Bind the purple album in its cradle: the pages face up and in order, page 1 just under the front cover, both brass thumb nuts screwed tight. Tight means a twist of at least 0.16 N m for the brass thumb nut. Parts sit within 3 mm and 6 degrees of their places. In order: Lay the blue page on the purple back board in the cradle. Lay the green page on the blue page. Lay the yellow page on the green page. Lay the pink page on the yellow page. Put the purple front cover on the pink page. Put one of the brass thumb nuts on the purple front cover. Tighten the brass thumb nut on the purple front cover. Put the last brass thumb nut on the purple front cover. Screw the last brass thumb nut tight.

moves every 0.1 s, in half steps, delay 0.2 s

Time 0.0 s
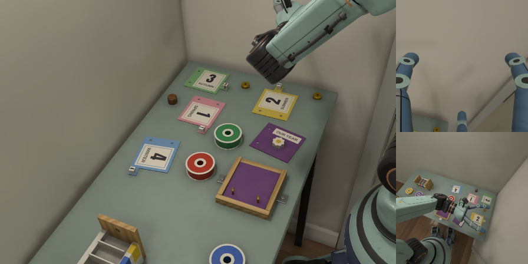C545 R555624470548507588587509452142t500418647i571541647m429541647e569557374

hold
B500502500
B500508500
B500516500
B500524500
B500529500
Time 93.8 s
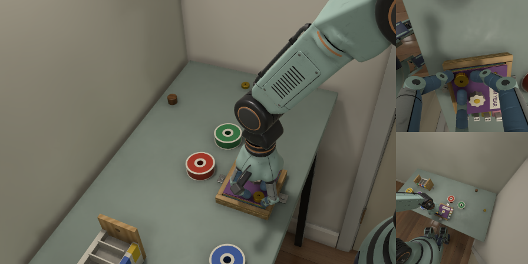C545 R518691391501600500441500581032t500476647i520512646m479512647e558559356

R500500500500392500500
R500500500500392500500
R500500500502392499500
R500500500502394499500
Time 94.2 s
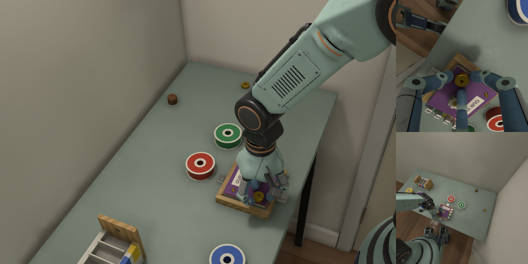C545 R518691391500600500401500512032t500476647i520512646m479512647e558559356

R500500500500394500500
R500500500500392500500
R500500500500392500500
R500500500500392500500
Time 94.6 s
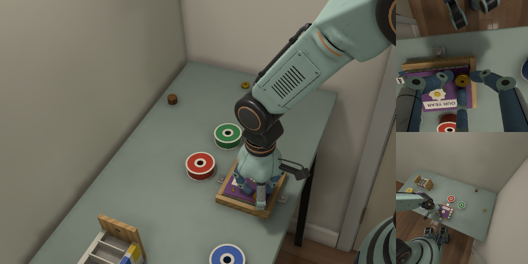C545 R518691392500600500423500437032t500476647i520512646m479512647e558559356

R500500500502392499500
R500500500502392499500
R500500500500394500500
R500500500500392500500
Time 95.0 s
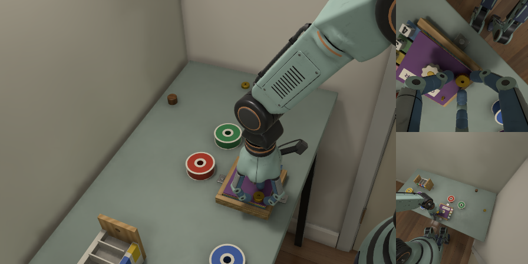C545 R518691391501600500483500401032t500476647i520512646m479512647e558559356

R500500500500400500500
R500500500500438500500
R500500500500478500500
hold
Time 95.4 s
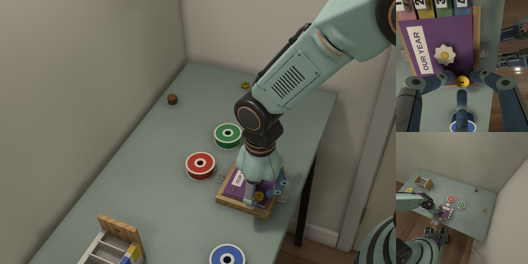C545 R518691391501600500557500418032t500476647i520512646m479512647e558559356

hold
R500500500500506500500t500505500i496498500m505497499
R500500500500510500500
R500500500500512500500t500505500i496497500m505497500
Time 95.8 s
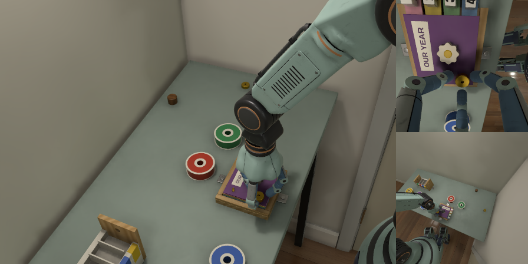C545 R518691391501600500557500418030t500477647i520512646m480511647e558559356

R500500500500516500500t500505500i496497500m504498500
R500504500500524500500t500505500i496497500m500501500
R500508500500538500500t500501499i499499499m502499499
R500510500500566500500t500510495i487493493m514491493
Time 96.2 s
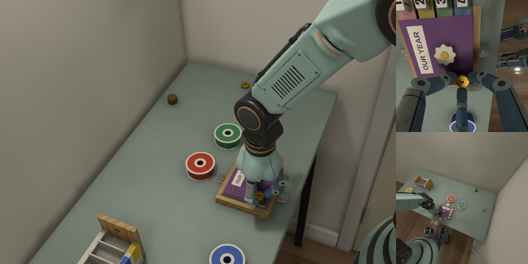C545 R518691391501600500545500411021t500482647i516509647m484510647e558559357

R500508500500592500500t500519489i475486483m525484483
R500506500500606500500t500525485i468483476m531481476
R500506500500608500500i469483477
R500506500500608500500m530482478
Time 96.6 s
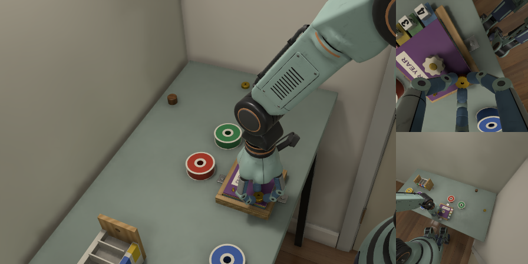C545 R518692391501600500485500401018t500484646i515508646m485509646e558560357

R500506500500608500500
R500506500500610500500
R500506500498608501500
R500506500498608501500
